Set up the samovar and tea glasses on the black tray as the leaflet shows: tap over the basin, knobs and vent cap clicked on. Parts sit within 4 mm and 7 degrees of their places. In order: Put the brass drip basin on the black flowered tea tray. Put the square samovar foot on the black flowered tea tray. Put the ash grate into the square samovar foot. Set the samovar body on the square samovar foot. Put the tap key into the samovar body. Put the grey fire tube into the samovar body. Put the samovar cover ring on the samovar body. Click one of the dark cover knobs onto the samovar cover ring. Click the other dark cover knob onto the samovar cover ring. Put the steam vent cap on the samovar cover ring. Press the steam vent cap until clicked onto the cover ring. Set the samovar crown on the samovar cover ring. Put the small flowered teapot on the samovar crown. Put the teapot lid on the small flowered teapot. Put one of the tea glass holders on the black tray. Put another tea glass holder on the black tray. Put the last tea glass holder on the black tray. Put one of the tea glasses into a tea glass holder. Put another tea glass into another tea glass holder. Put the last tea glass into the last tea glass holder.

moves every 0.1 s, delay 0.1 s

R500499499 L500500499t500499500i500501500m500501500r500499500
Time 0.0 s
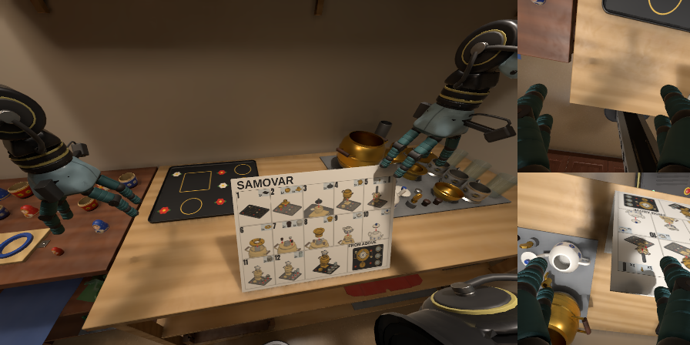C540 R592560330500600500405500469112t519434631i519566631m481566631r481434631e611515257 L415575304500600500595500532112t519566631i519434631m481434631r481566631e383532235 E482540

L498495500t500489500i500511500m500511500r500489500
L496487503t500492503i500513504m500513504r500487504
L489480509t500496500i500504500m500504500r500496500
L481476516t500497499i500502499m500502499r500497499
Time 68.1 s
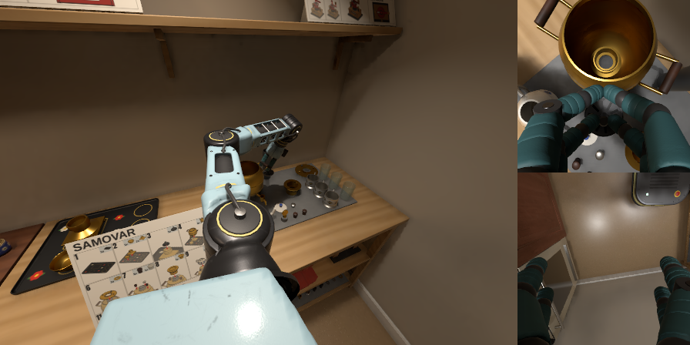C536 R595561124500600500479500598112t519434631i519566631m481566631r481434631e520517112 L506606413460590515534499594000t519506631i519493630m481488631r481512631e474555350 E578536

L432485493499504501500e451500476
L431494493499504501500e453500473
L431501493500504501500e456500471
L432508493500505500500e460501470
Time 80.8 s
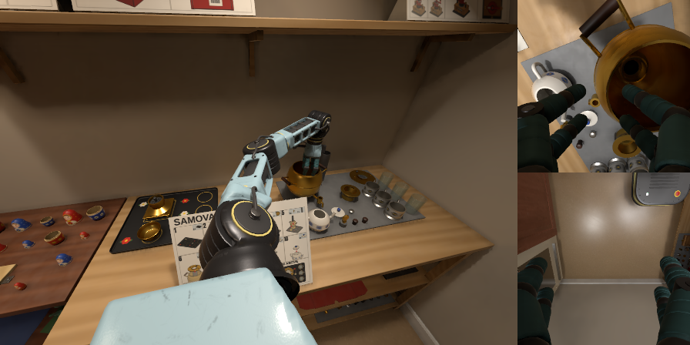C536 R594561124500600500479500598112t519434631i519566631m481566631r481434631e519517112 L556609406500600500515500599036t519526631i519474631m481474631r481526631e502562352 E578536

hold
L499499499
L499504499500499500500
L499513500
L499521500
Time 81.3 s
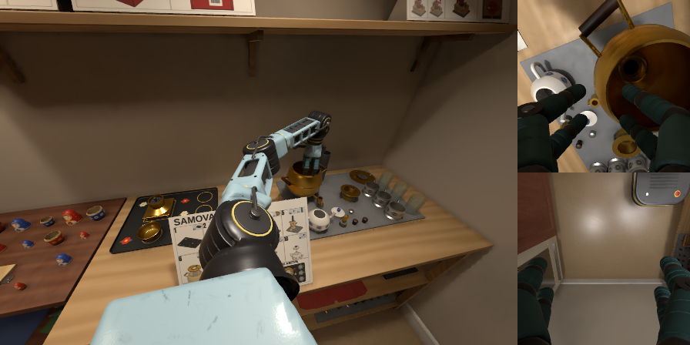C536 R594562124500600500479500598112t519434631i519566631m481566631r481434631e519517112 L556610406500600500515500599036t519526631i519474631m481474631r481526631e502562352 E578536

L499526500500499499500
L500527499
L499528498
L499528496
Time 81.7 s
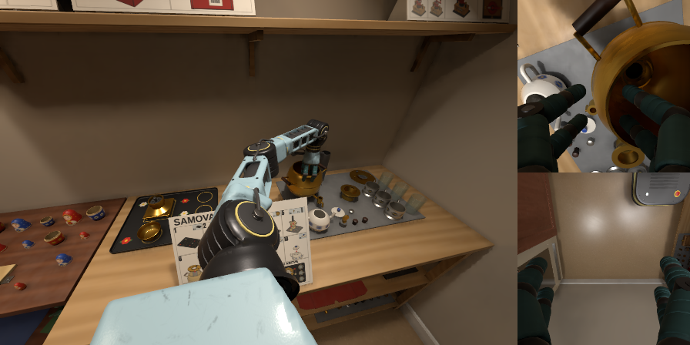C536 R594562124500600500479500598112t519434631i519566631m481566631r481434631e519517112 L556619406500600500514500599036t519526631i519474631m481474631r481526631e502564352 E578536

L498528494
L498527492
L498525492
L498519493
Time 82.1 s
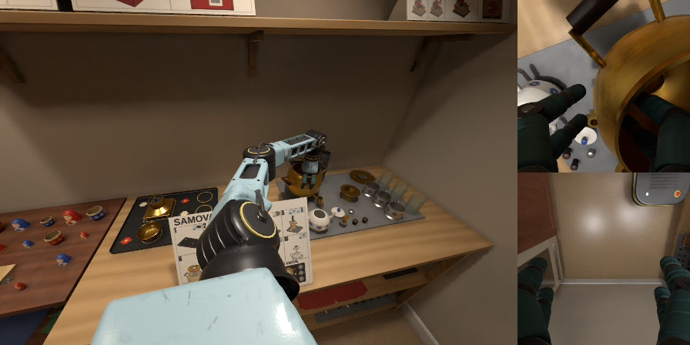C536 R594562124500600500479500598112t519434631i519566631m481566631r481434631e519517112 L556629404500600500513500599036t519526631i519474631m481474631r481526631e501567352 E578536

L498511496
hold
hold
L499499499t500495500i500506500m500506500r500495500
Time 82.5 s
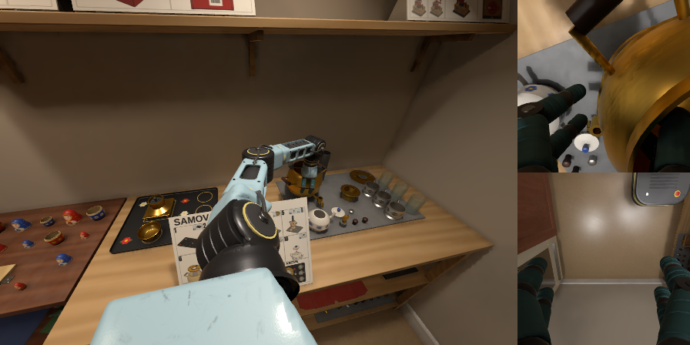C536 R594562124500600500479500598112t519434631i519566631m481566631r481434631e519517112 L556633403500600500514500599036t519526631i519474631m481474631r481526631e500568352 E578536

hold
Lt500495500
Lt500494500i500506500m500506500r500495500
Lt500495500i500506500m500506500r500495500
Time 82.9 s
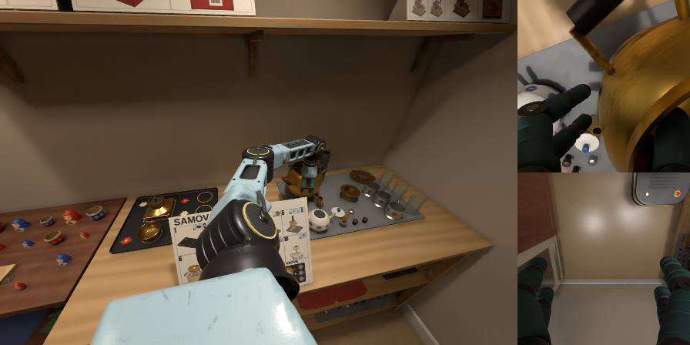C536 R594562124500600500479500598112t519434631i519566631m481566631r481434631e519517112 L556633403500600500514500599026t519521631i519479631m481479631r481522631e500568352 E578536

Lt500494500r500495500
Lt500494500i500506500m500506500r500495500
Lt500494500i500506500m500506500r500495500
Lt500494500i500506500m500506500r500495500
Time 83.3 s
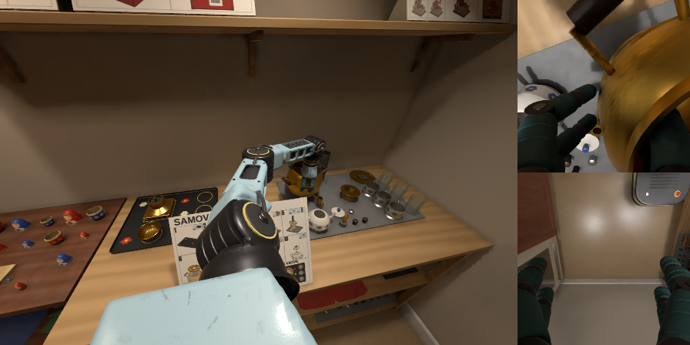C536 R594562124500600500479500598112t519434631i519566631m481566631r481434631e519517112 L556633403500600500514500599012t519514631i519486631m481486631r481516631e500568352 E578536

Lt500494500i500506500m500506500r500495500
Lt500494500i500506500m500506500r500495500
Lt500494500i500501500m500501500r500495500
L499496500i500500499r500495500
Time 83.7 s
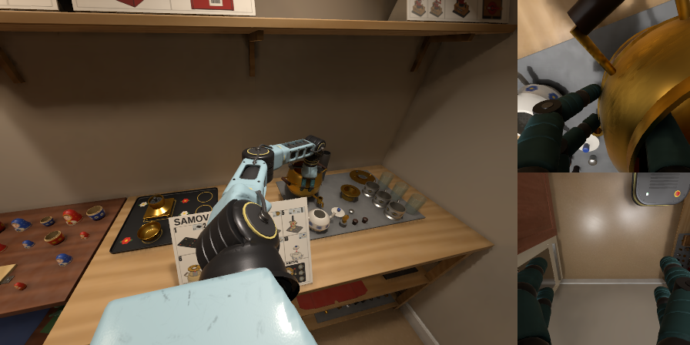C536 R594562124500600500479500598112t519434631i519566631m481566631r481434631e519517112 L556633403500600500514500599001t519508631i519490632m481490632r481511631e500568352 E578536

L499489500t500499499r500495500
L499482500t500497499i500504499m500504499r500499500
L499478499t500488494i500520491m500520490r500486492
L499480498t500478487i500533480m500533479r500472481
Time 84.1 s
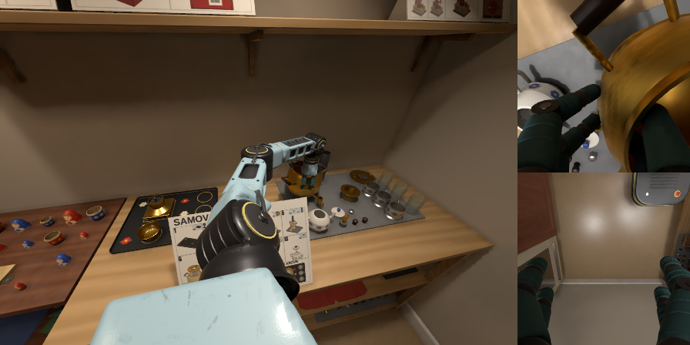C536 R594561124500600500479500598112t519434631i519566631m481566631r481434631e519517112 L555629403500600500514500599000t519506632i519490631m481490632r481507631e499567351 E578536

Lt500471480i500538471m500539470r500464470
Li500536472m500536472
L499494498m500535473r500464471
Lt501473481i500535473
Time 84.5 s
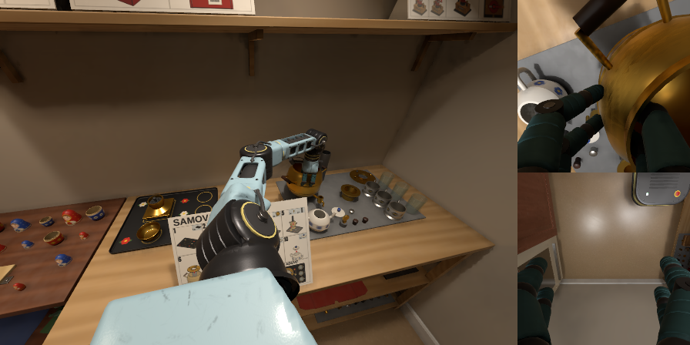C536 R594561123500600500479500598112t519434631i519566631m481566631r481434631e519517111 L555626403500600499514501599000t518505631i519494630m481494630r481506630e498566351 E578536

L499495498501500500500
hold
hold
L494489497501501500500
L487482496
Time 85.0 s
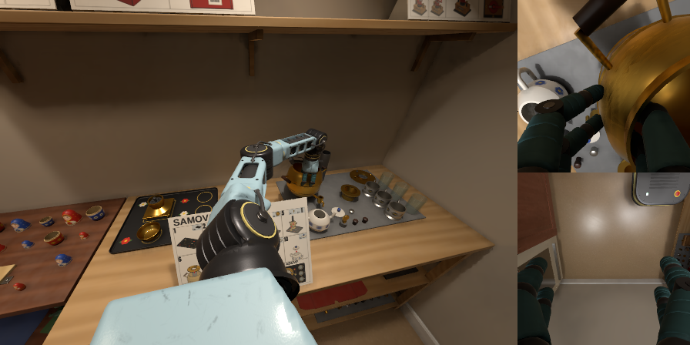C536 R594561123500600500479500598112t519434631i519566631m481566631r481434631e519517112 L555626403500600499514501599000t518505631i519494630m481494630r481506630e499566351 E578536

L473479495502503499500
L461478494503505499500
L451478494503507499500
L446473495503507499500e451458494
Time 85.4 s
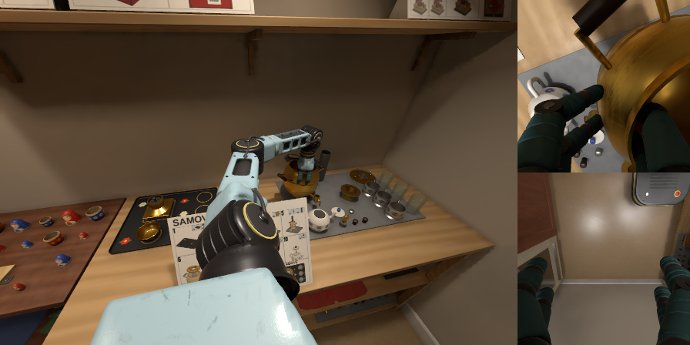C536 R594561123500600500479500598112t519434631i519566631m481566631r481434631e519517111 L548622401500600498517502599000t518505631i519493630m481494630r481506630e490560352 E578536

L445474497503506499500e455460490
L446476499503504499500
L452485499503503499500
L462490500503502499500
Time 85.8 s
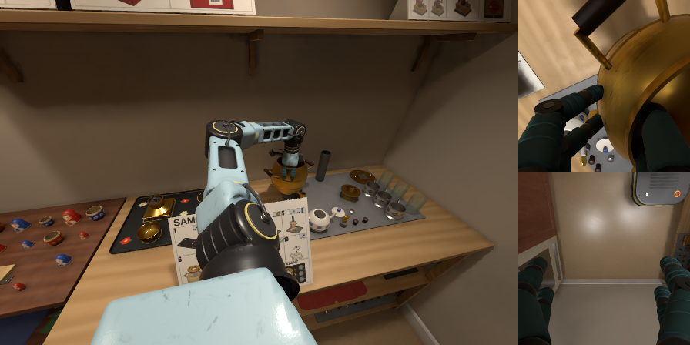C536 R594561123500600500479500598112t519434631i519566631m481566631r481434631e519517111 L531616401500600499524501597000t518505631i519493630m481494630r481506630e475548349 E578536

L476494499
hold
hold
hold
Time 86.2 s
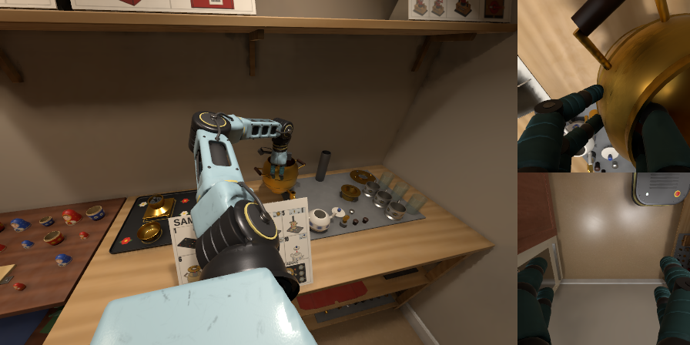C536 R595561123500600500479500598112t519434631i519566631m481566631r481434631e520517111 L521615401501600499526501597000t518505631i519493630m481494630r481506630e470543347 E578536

hold
hold
hold
hold
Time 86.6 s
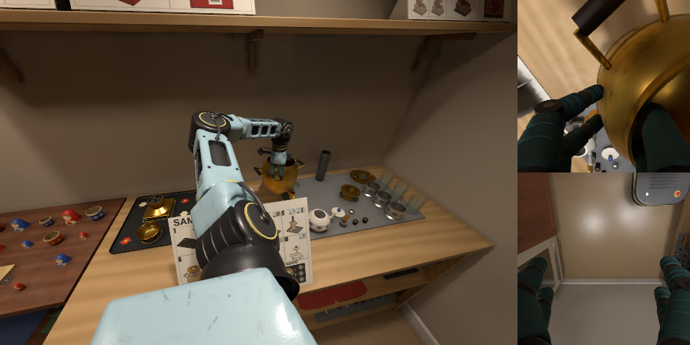C536 R595561123500600500479500598112t519434631i519566631m481566631r481434631e519517111 L521615401500600499526501597000t518505631i519493630m481494630r481506630e469543346 E578536

L498493499
L497492498
Li499535474m499535474r499464470
hold
